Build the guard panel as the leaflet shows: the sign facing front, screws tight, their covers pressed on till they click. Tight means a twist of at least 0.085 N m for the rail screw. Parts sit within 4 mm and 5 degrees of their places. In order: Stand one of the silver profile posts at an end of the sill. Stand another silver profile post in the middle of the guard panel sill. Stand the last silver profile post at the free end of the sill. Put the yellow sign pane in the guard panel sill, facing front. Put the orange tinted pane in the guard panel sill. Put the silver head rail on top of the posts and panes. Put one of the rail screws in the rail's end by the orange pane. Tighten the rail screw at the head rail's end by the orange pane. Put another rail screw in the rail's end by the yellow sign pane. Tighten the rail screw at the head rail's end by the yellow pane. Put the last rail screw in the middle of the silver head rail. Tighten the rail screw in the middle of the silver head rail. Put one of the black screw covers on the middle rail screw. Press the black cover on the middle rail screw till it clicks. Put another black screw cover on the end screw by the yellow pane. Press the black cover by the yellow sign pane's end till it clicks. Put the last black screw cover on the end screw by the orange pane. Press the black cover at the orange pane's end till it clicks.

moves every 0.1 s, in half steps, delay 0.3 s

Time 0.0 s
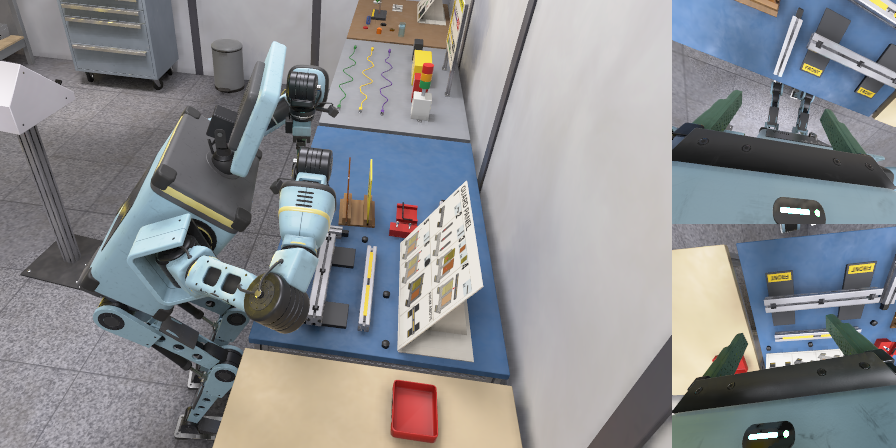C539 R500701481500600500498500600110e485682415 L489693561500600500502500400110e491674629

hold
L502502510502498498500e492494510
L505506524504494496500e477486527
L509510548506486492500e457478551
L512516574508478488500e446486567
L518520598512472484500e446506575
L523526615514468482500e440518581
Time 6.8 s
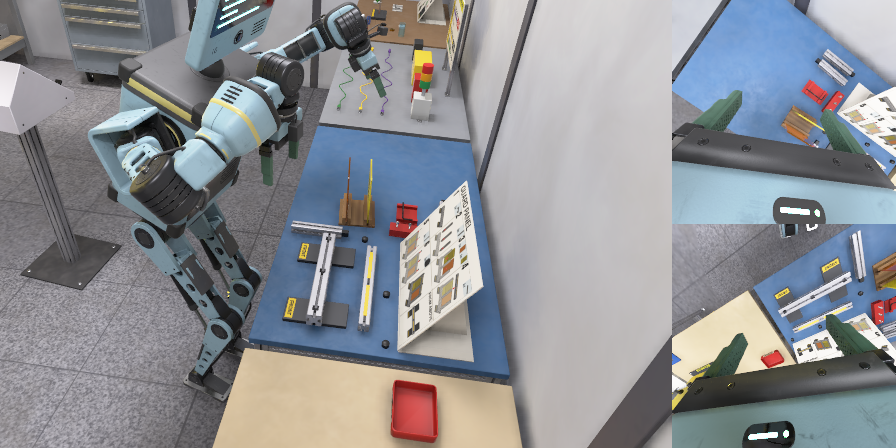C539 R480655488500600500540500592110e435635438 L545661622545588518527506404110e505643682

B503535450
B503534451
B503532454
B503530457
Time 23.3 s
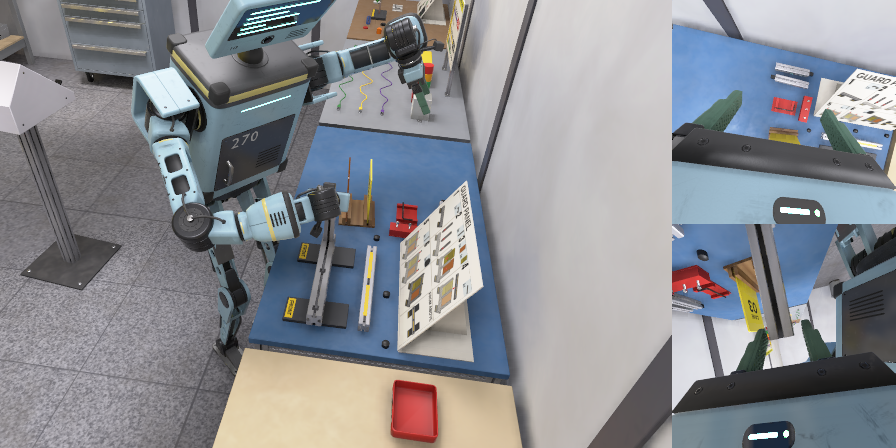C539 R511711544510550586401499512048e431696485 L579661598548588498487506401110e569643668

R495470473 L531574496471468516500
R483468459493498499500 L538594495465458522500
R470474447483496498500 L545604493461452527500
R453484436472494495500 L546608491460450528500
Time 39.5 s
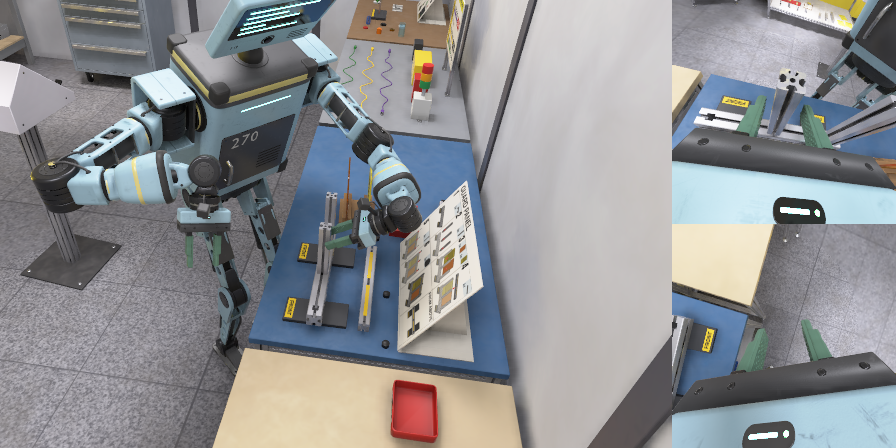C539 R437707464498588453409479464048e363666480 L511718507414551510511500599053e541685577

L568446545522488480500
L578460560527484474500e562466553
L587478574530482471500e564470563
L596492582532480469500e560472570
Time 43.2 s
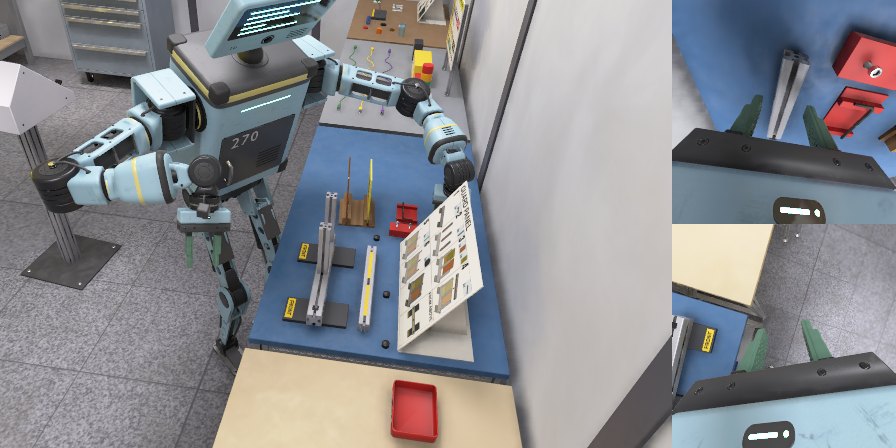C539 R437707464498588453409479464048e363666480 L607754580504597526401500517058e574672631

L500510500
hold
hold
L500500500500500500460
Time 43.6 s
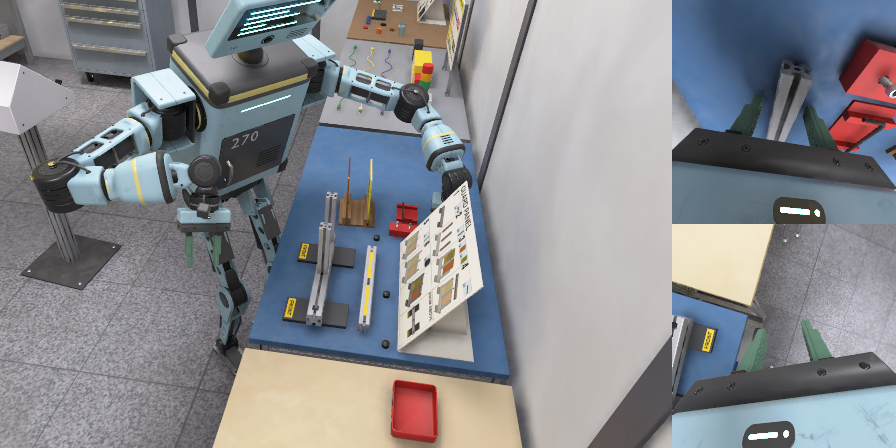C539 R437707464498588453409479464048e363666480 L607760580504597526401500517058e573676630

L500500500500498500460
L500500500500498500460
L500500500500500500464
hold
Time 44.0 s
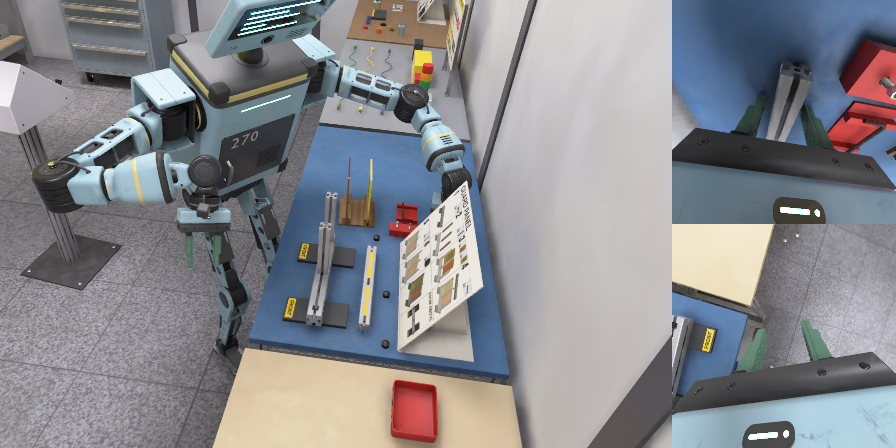C539 R437707464498588453409479464048e363666480 L607761580504597526401500517043e573677629

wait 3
L500492500
L500484500
L501468499
L500456500501498499500
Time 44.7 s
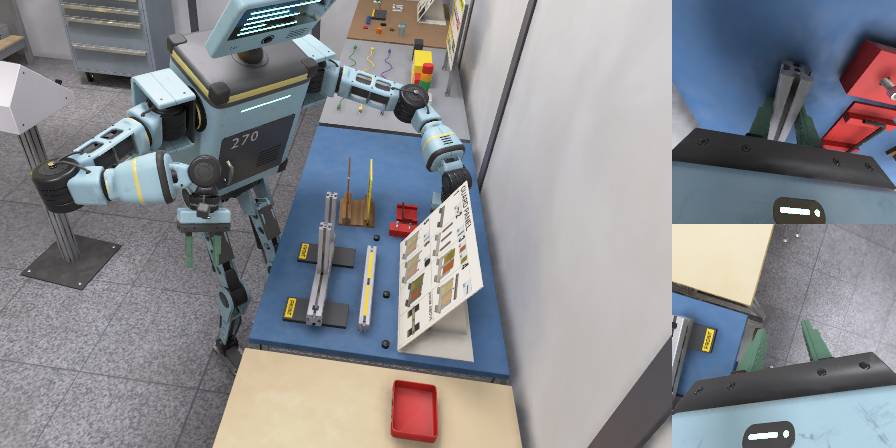C539 R437707464498588453409479464048e363666480 L607761580504597526401500516030e573677629

L501436499500490492500e508462515
L501418499500484486500e508452521
L503400497498474476500e506448525
L504390496496466466500e504448525
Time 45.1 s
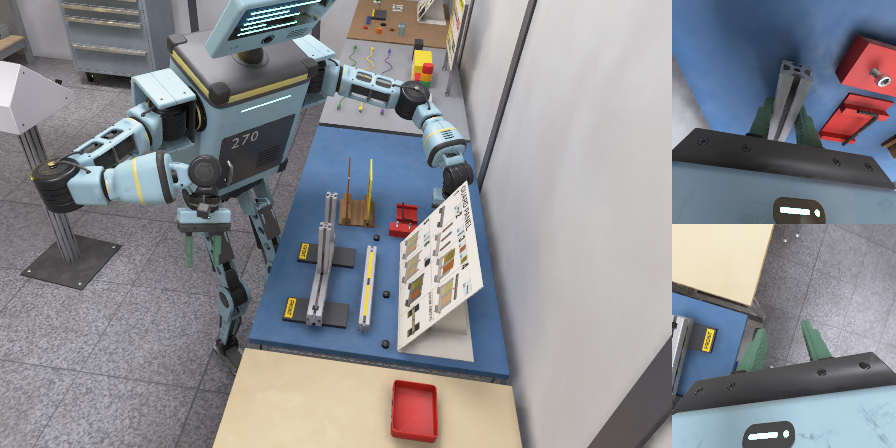C539 R437707464498588453409479464048e363666480 L608754580505597526401501516030e574674631

L505382494494460459500e501448523
L504378496490458458500e501450517
L505376494487458458500e498452517
L505374494486458457500e496454507
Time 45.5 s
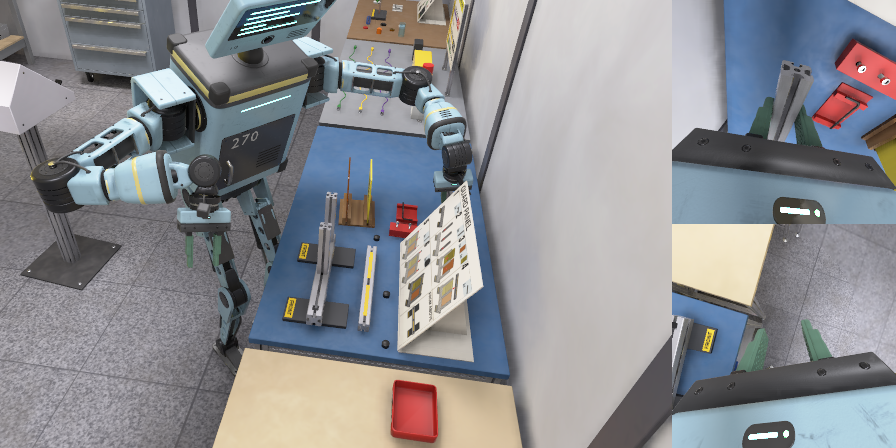C539 R437707464498588453409479464048e363666480 L608734579517595525402519497030e575663637

L504372493482458455500e495454506
L503378491479460455500e494456497
L498392479477462457500e494464483
L492406462476464455500e490458464
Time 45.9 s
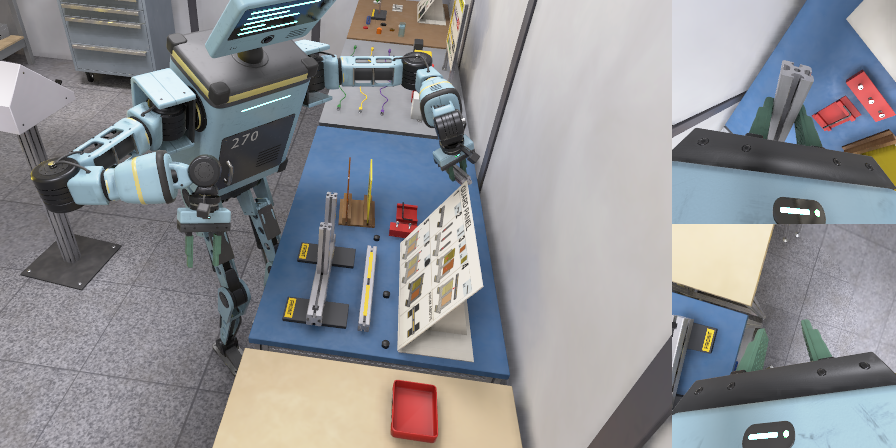C539 R437707464498588453409479465048e363666480 L609707578539588525419546465030e575652640

L481432438473466456500e483442440
L472458419470468456500e475440419
L464476401468470456500e467452398
L460488391465472456500e458466384
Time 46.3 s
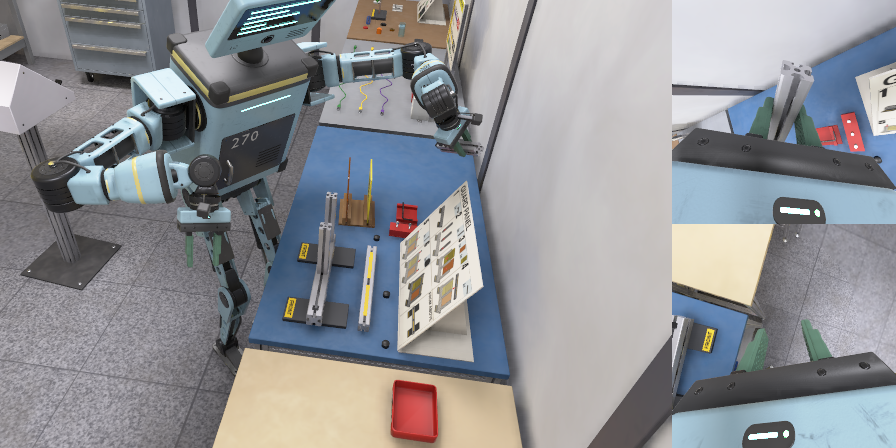C539 R438707464498588453409479465048e363666480 L609683573560576525452560436030e573643637

L458494387463474457500e454488383
L458492387460476457500e448506380
L457496385460480457500
L457490388459484456500
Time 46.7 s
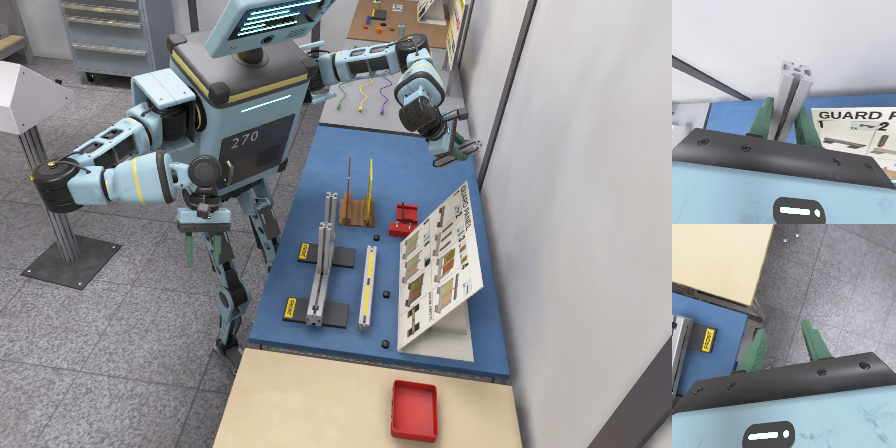C539 R437707464498588453409479465048e363666480 L602677553577559525488552415030e566633616

L460494399462486462500
L466494416468490467500
L477496440477494475500
L486498462484498485500e466514468
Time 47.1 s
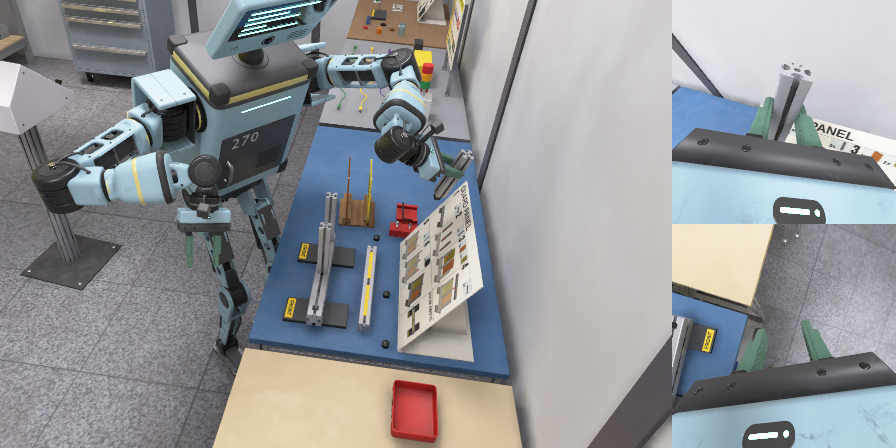C539 R437707464498588453409479465048e363667480 L593675528589539523515523404030e554637590

L494498483e483504484
L498498496499500499500e493498496
hold
L501500501
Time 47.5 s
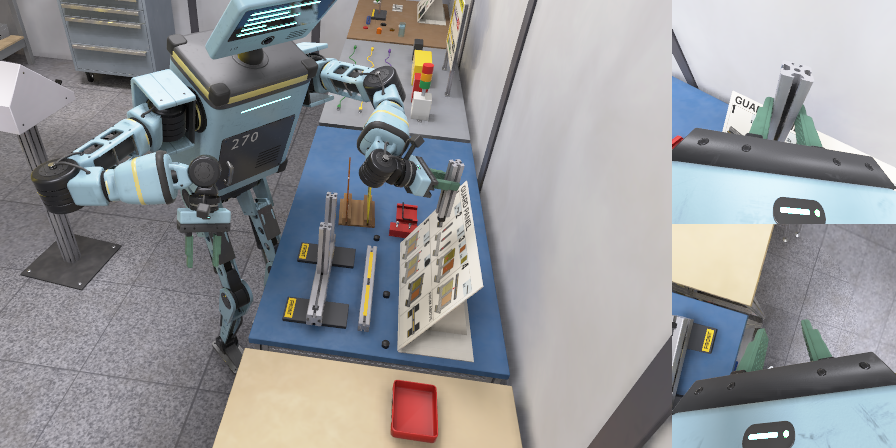C539 R437707464498588453409479464048e363666480 L587674514594526522523501403030e543643577

hold
B497496494
B491490483
B485483471
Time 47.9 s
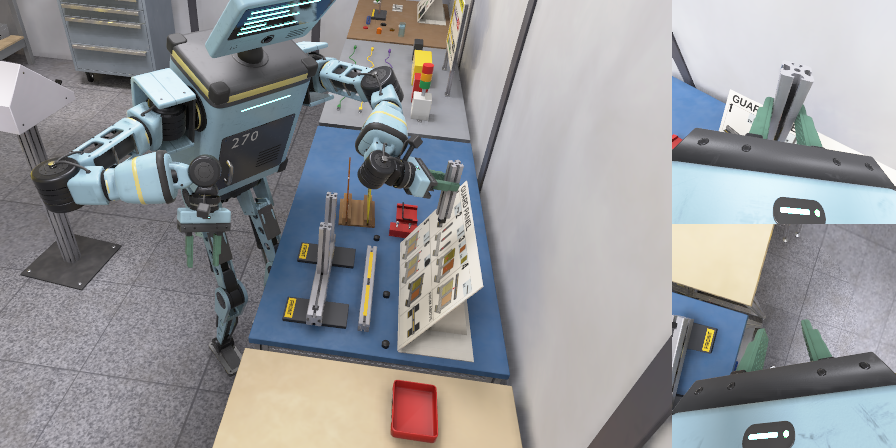C539 R437707464498588453409479464048e363666480 L587674513594526522523500403030e542643577

B480477461
B475472453
B472469448
B471468446
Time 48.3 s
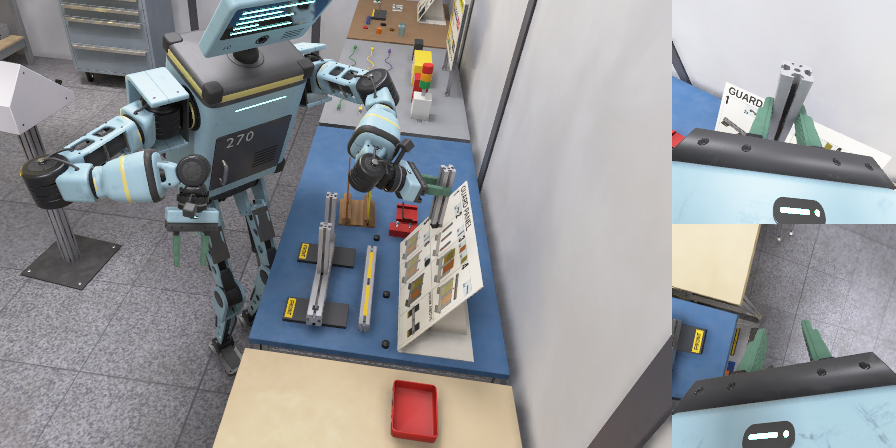C539 R427707464496588453407479469048e352666483 L578675507595526518518500402030e536643572

B472469447
B473471450
B477475456
B482480465
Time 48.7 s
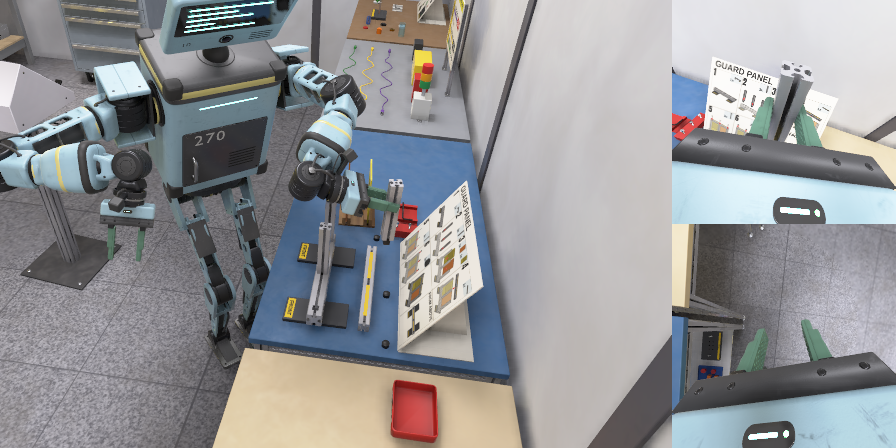C539 R387707468489588454404479483048e317666498 L543674487597526503503500400030e512643557

B487486475
B493492487
hold
hold
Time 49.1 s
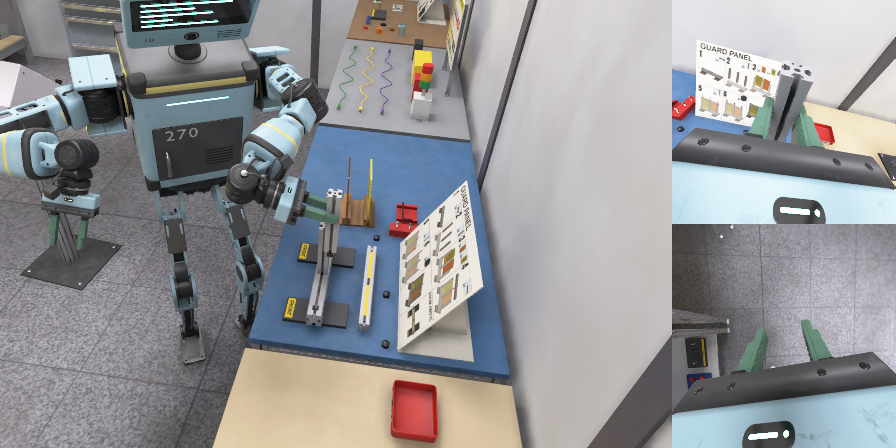C539 R353707476483588456402479496048e289666515 L511674474596526490490500401030e490643548

hold
hold
hold
L497514501
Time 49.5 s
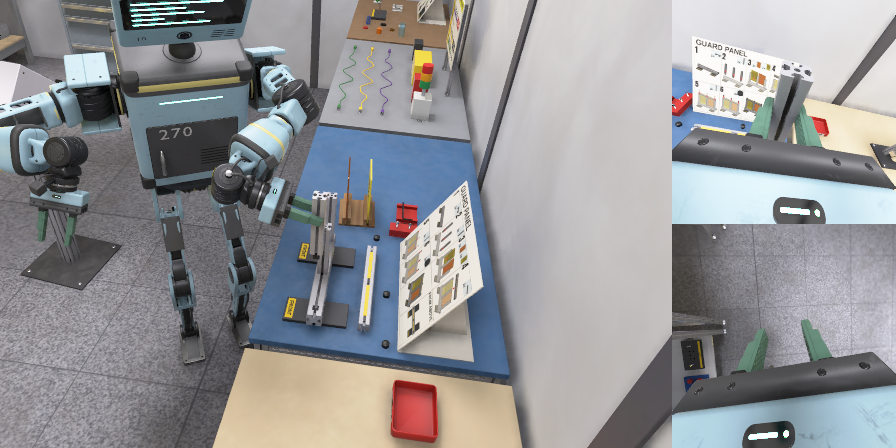C539 R348707478482588456402479498048e284666519 L506674472596526488487500401030e486643547

L500536500
L502564501
L500586500
L500608500501498498500e484566487
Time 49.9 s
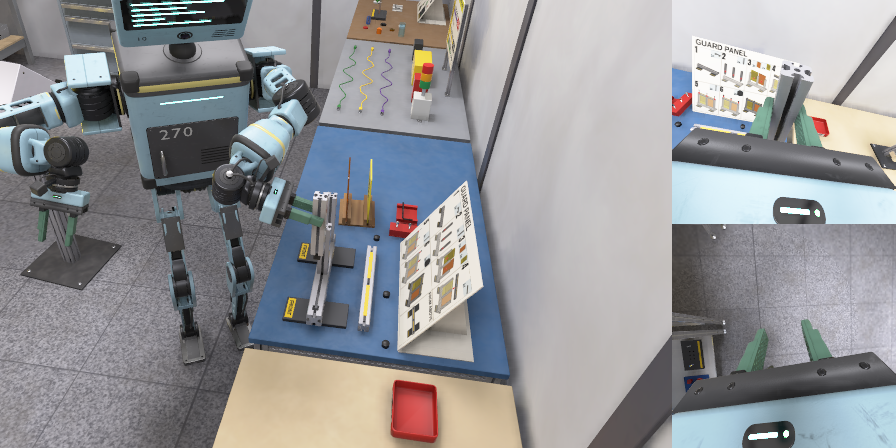C539 R348707478482588456402479498048e284666519 L506675472596526488487500401030e486644547

L500616500e479572489
L497606501498500499500e482568492
L499586502e483554495
L500554500e486536498
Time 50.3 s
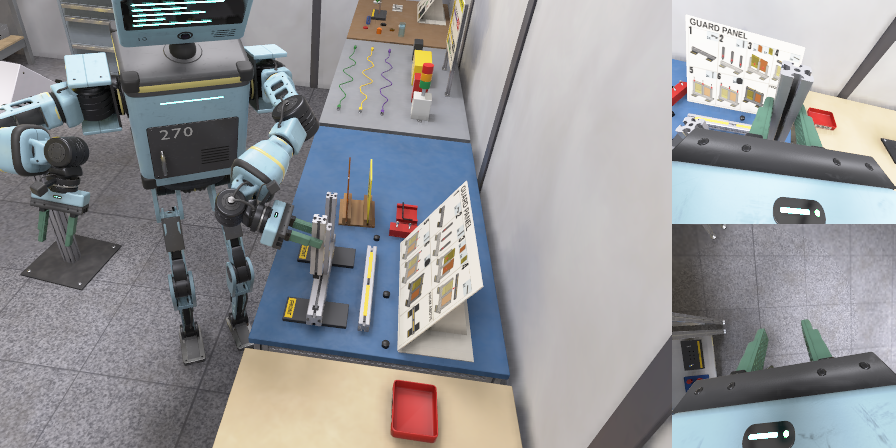C539 R349707478482588456402479498048e284666519 L506693472596526489488500401030e485655545

L500528500
L500512500
hold
L500502500
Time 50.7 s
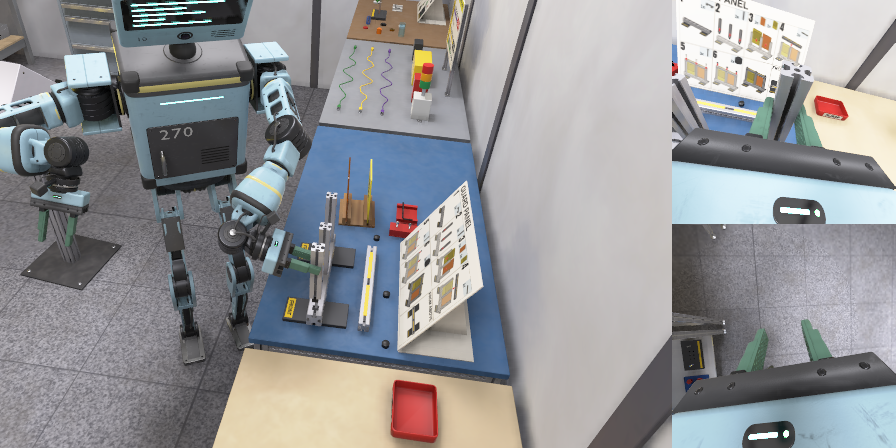C539 R349707478482588456402479498048e284666519 L506712472596525489488500401030e481667544

hold
hold
hold
hold
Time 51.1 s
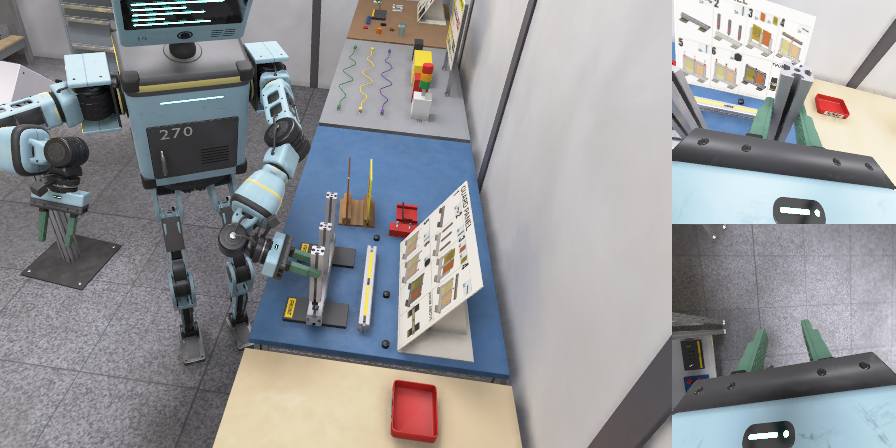C539 R348707478482588456402479498048e284666519 L506714472596525488488500401030e481668544

L500500500
L500504500
L500506500
L501506498500498500500
L501506498
L500508500
L500510500
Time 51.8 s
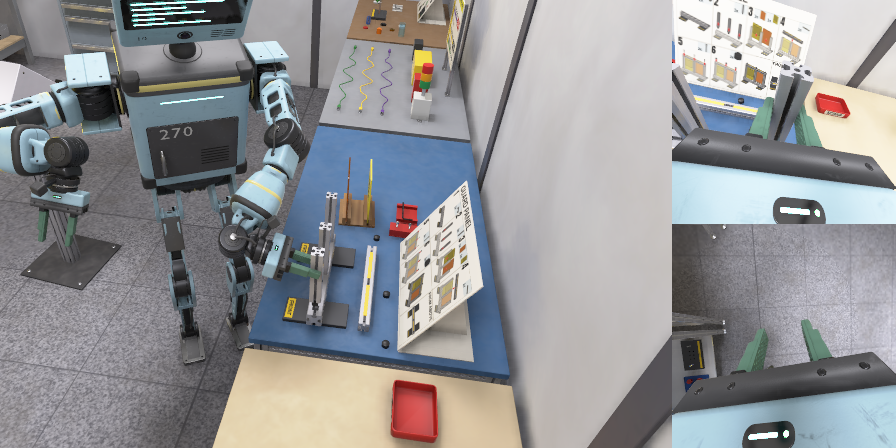C539 R348707478482588456402479498048e284666519 L506715472596525488488500401030e480669544

L500510500
L500510500
L500510500
L500510500
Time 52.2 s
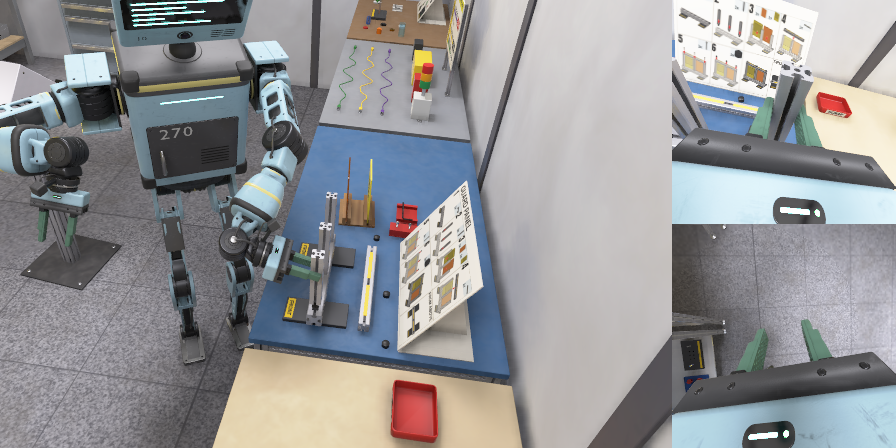C539 R348707478482588456402479498048e284666519 L506717472596525489489500401030e479671544

L500510500
L500510500
L499510502
L497510501
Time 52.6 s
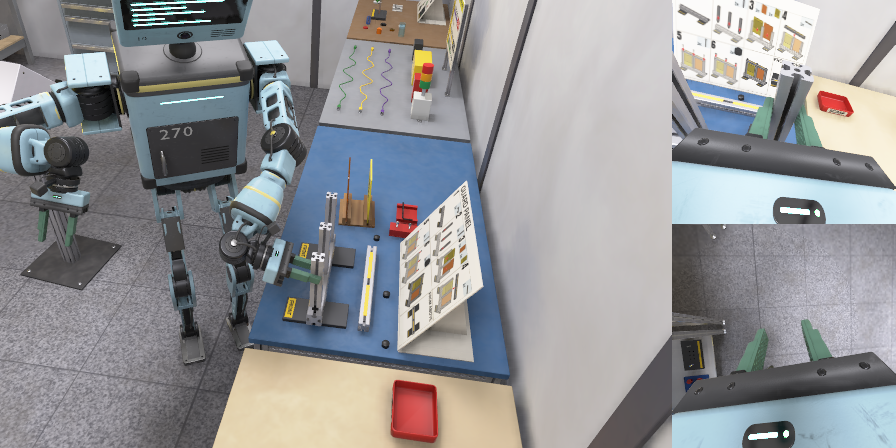C539 R349707478482588456402479498048e284666519 L506719472596525489489500401030e478673544

L498512499
L500512500
L500510500
L500510500
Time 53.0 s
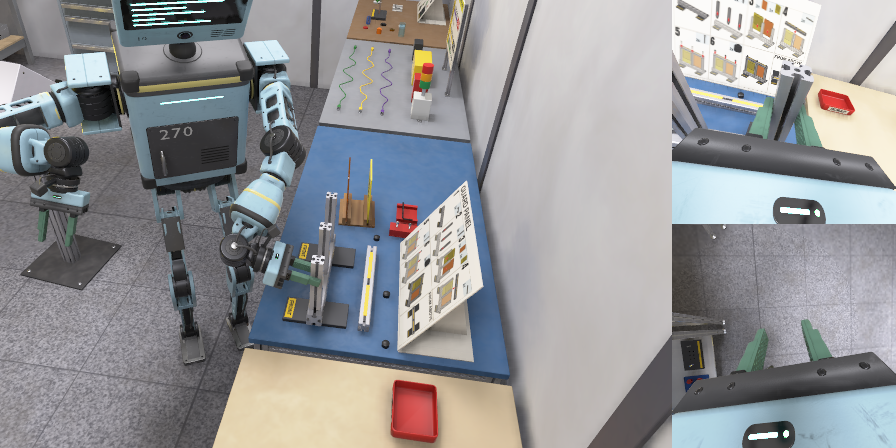C539 R349707478482588456402479498048e284666519 L506721472596525489489499401030e478674544

L499510502
L499512502
L500512500
L501500498
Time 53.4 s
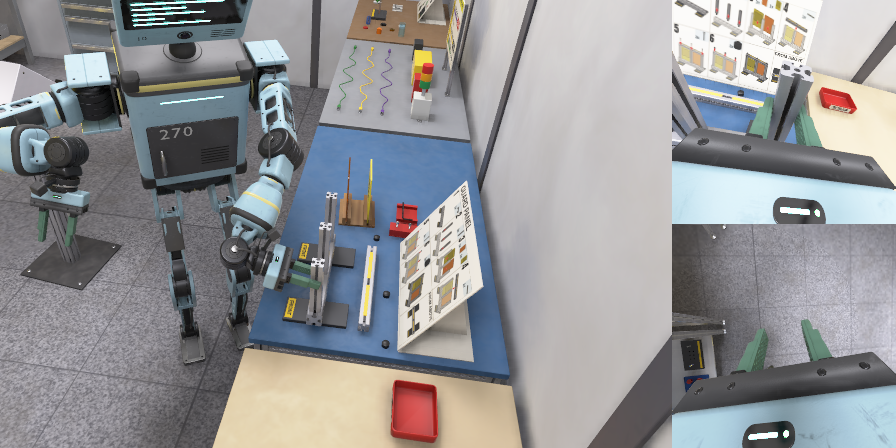C539 R348707478482588456402479498048e284666519 L506723472596525489489500401030e476676544

hold
L502500501
hold
hold
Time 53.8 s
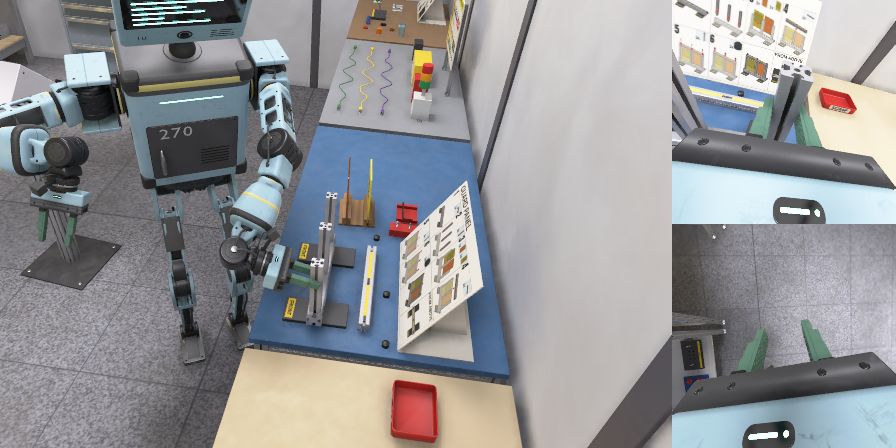C539 R348708478482588456402479498048e284666519 L506723472596525489489500401030e476676544

L500500500
L500502500500500500518
hold
hold
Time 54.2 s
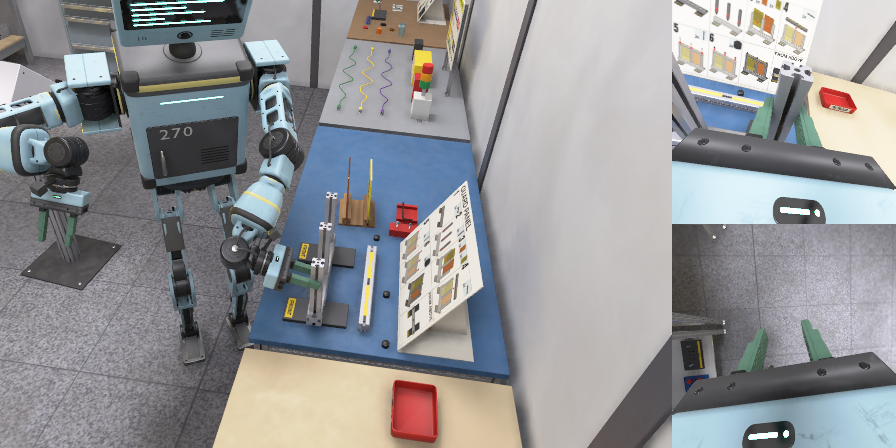C539 R348707478482588456402479498048e284666519 L506723472596525489489500401030e477676544

hold
L497496501
L490490502
L480482502
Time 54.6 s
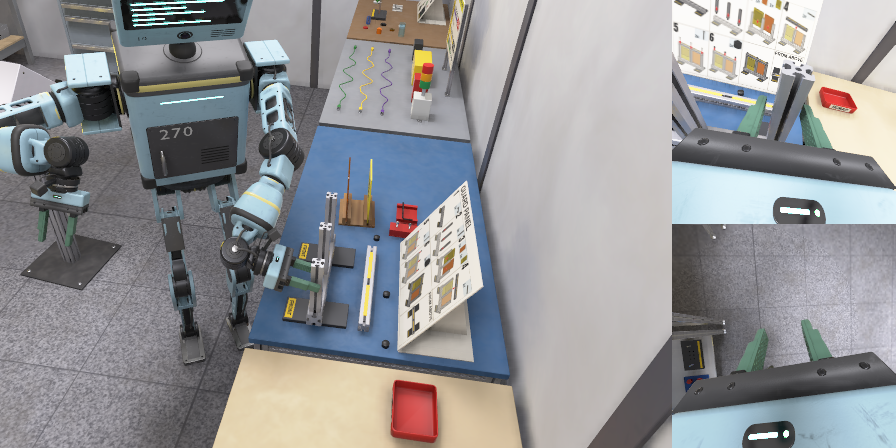C539 R348707478482588456402479498048e284666519 L506724472596526489489500401048e477676544

L464474502
L456464507502500501500
L455456518506502502500
L469452532512502507503
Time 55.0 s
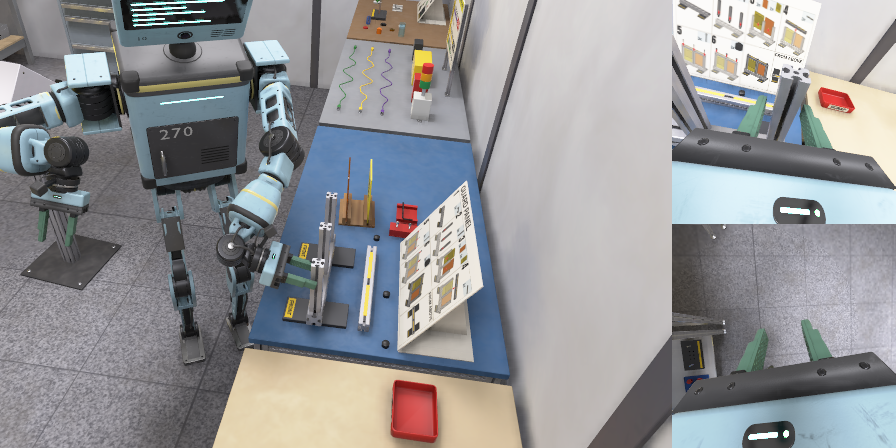C539 R349707478482588456402479498048e284666519 L503721473596525489489499401048e477675544

L488452549520504515500e560432512
L511454566526508520493e579408524
L529456580531512524500e591394541
L542460591535514526497e594396555
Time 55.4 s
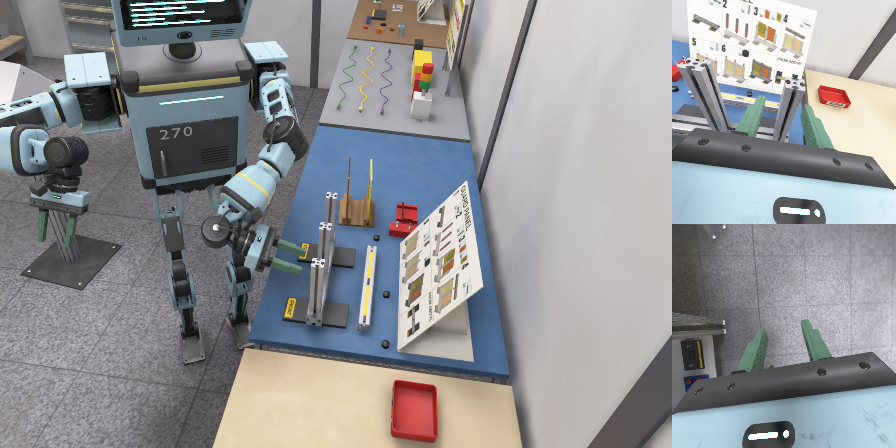C539 R348707478482588456402479498048e284666519 L495712478595530489487505401051e480667543

L549464599538516529500e600410572
L552466604539518532500e607430591
L554474609538522533500e610454605
L553484611538526533500e606468619
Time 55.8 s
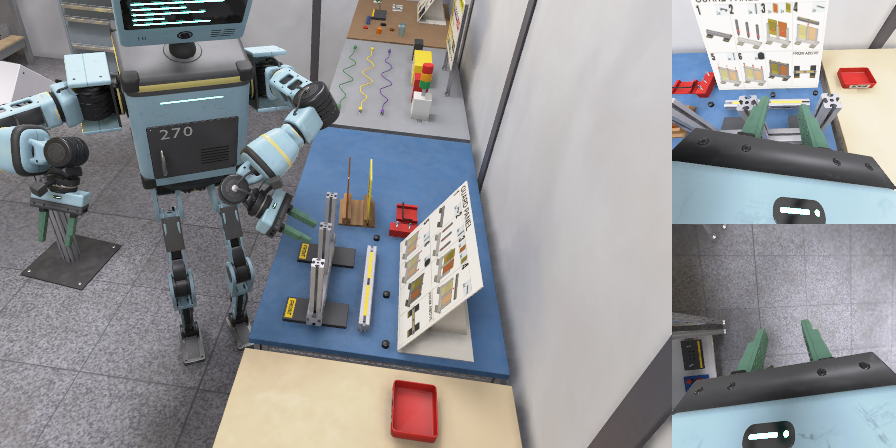C539 R348707478482588456402479498048e284666519 L501702495587548489474525407041e499646552

L554496614536528533500e600486629
L553504616534530534500e591500638
L553506616530530532500e580514649
Re500498500 L555506617529532534500e565528660
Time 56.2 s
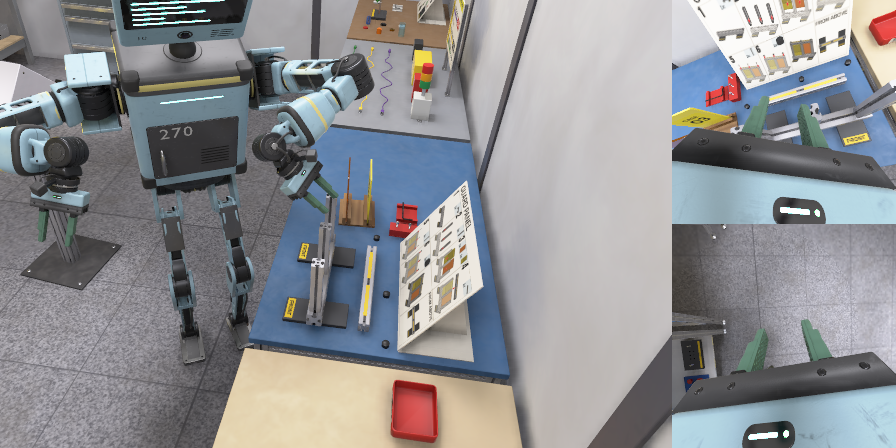C539 R349707478482588456402479498048e284666519 L513697519571570491450540423041e521634573

L553510616527534533500e550544664
L551516617525536534500e533560668
L550518614521538533500
L548524612518538534500
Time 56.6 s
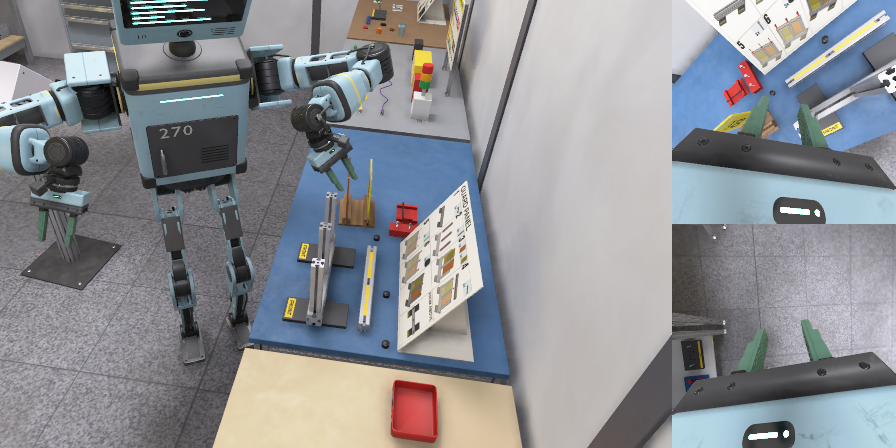C539 R348708478482588456402479498048e284665519 L524698544549587494425539447041e539637606

L550530612516538533500
L548532607513538531500
L544528597509536530500
L536524580507530525500
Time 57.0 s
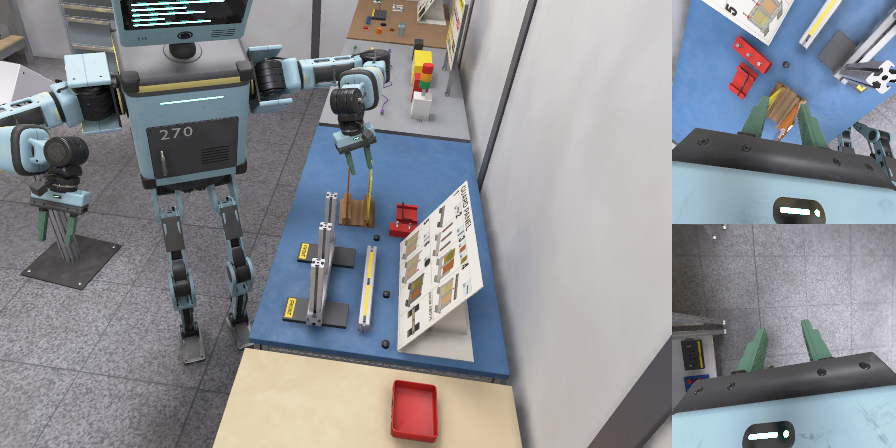C539 R348707478482588456402479498048e284666519 L535703568525597496406523476041e543653641

L525516554506520516500
L513508531503512508500
L506504516502506505500
L505504509
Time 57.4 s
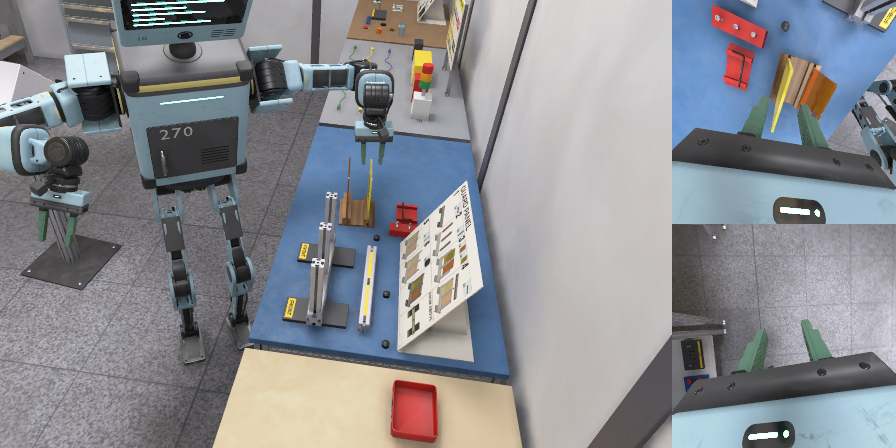C539 R349707478482588456402479498048e284666519 L543709588503600498400503501041e535670662

hold
L502500501
L500500500500502500500
hold
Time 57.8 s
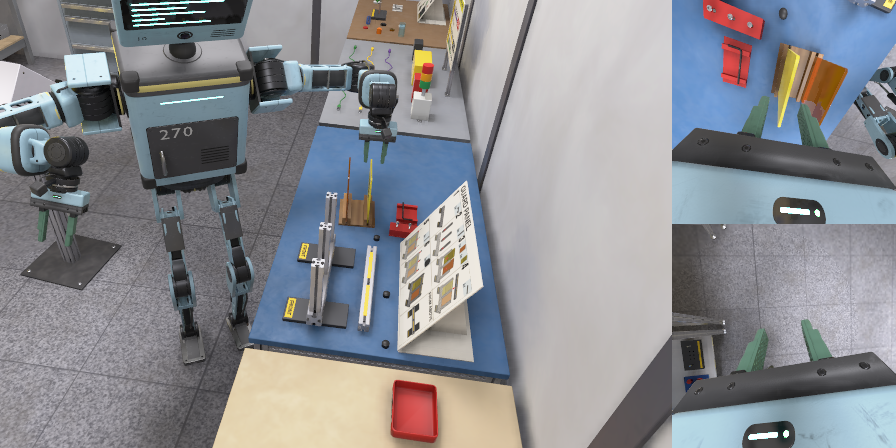C539 R348707478482588456402479498048e284666519 L545710591500600500400500505041e533672665

L500500500500500500500
hold
hold
L500510500
L500522500
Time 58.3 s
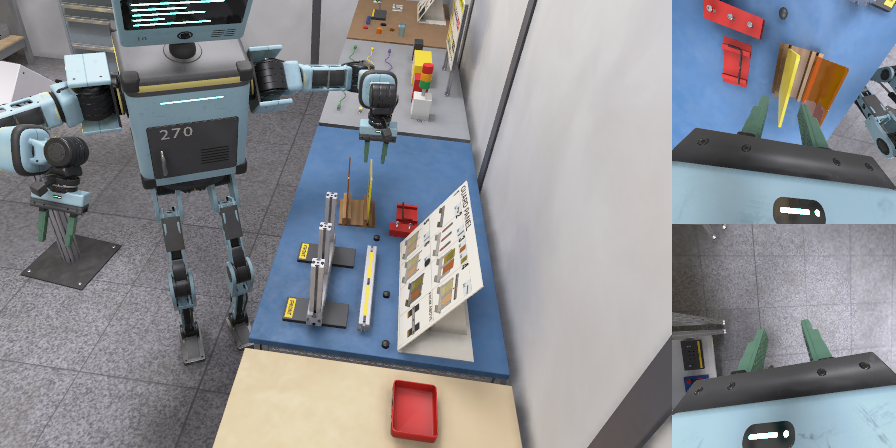C539 R348707478482588456402479498048e284666519 L545710591500600500400500506041e533672666

L500536500
L503548499500498500500
L500552500
L500548500
